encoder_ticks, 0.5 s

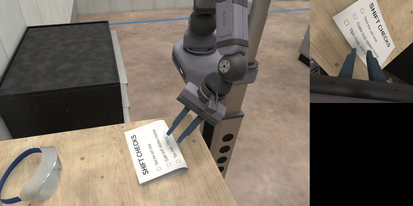R joints -80 27 115 -38 47 55, 249 339 49, 44 -13 -89, 71 -56 43, 28. Torso joints 846. Camera 423 841 594, -16 -76 -62, -98 21 0
1143,2356,3359,1614,2587,2669,28,846

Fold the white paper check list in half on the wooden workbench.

1226,2338,3320,1786,2585,2661,69,846
